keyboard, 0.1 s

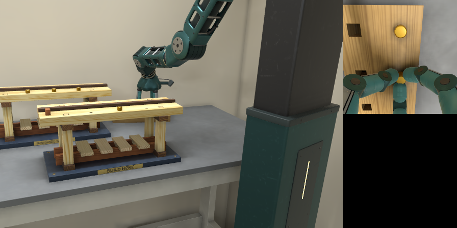R -78 384 1320, 0 100 0, -29 0 -96, 9, tips 0 -11 152, 12 7 152, -11 6 152. Base. Camera 425, 1 28 96, 100 -5 0

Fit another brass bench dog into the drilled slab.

> r2 x9
